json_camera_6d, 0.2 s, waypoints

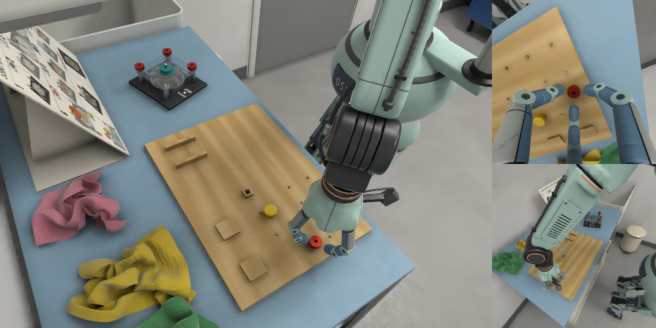R 131 129 635, -5 63 77, -39 70 -60, 36, tips 0 -26 147, 22 13 147, -23 13 147. Base. Camera 606, 6 -64 -77
{"arm": {"position": [0.131, 0.129, 0.635], "rotation": [0.918, 0.334, -0.213, -0.393, 0.697, -0.600], "gripper": 0.036, "thumb": [0.000, -0.026, 0.147], "index": [0.022, 0.013, 0.147], "middle": [-0.023, 0.013, 0.147]}, "base": [0.000, 0.000, 0.000]}

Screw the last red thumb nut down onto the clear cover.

{"arm": {"position": [0.130, 0.134, 0.641], "rotation": [0.915, 0.343, -0.213, -0.399, 0.695, -0.598], "gripper": 0.036, "thumb": [0.000, -0.026, 0.146], "index": [0.022, 0.013, 0.146], "middle": [-0.022, 0.013, 0.147]}, "base": [0.000, 0.000, 0.000]}
